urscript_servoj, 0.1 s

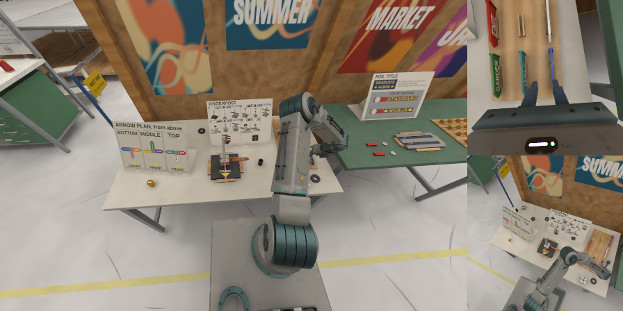R joints 9 65 -49 98 94 52 77, 540 -364 102, 40 -2 -92, -6 -100 -1, 30. Torso joints 590. Base. Camera -2 145 833, 60 -3 -80, -6 -100 0
servoj([0.1575, 1.1298, -0.8561, 1.7106, 1.6405, 0.9024, 1.3353])
rq_move(186)
set_torso([0.590])
set_base([0.000, 0.000, 0.0000])

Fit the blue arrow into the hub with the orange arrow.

servoj([0.2080, 1.1879, -0.8248, 1.6470, 1.6709, 0.8918, 1.3171])
set_base([0.000, 0.000, -0.0001])
